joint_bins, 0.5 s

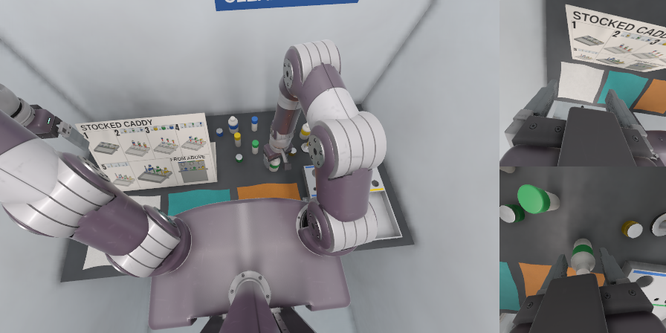R joints -8 38 37 102 3 3 -15, 366 -144 63, -1 0 -100, 34 -94 0, 63. L joints 45 28 -10 111 0 52 -45, 337 464 341, 0 0 -100, 0 -100 0, 94. Torso joints 800. Base. Head -6 66. Camera 2 -5 852, 40 -4 -91, -10 -100 0

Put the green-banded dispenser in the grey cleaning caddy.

128 136 130 122 129 126 128 171 128 128 128 128 128 128 128 255 128 128 128 128 128 128
